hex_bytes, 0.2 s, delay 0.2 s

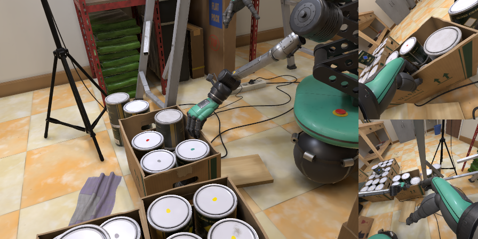R 226 250 1137, 4 65 -76, -100 8 2, 96, tips 15 -12 123, 21 106 124, 4 106 125, -13 107 122, -28 104 102. L 19 574 856, -10 99 -4, 92 11 38, 0, tips 15 -43 123, 22 -57 127, 3 -58 127, -13 -58 124, -28 -59 110. Camera 791, -4 52 86, 100 8 0

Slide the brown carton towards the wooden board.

80080180080080080000080080080080080080080080080080080080080080080080485D7F6800800800FFF800800800800800800800800800800800800800800800
